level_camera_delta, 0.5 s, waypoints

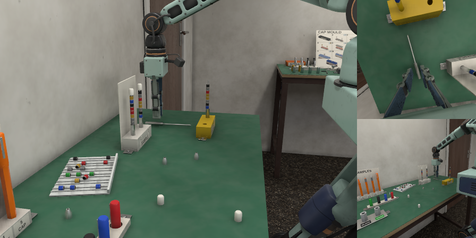R -70 291 1052, 1 100 1, -14 1 -99, 25. Base. Camera 340, 0 29 96, 100 0 0

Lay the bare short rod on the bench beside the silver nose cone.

R502530499500500501475 B500500500
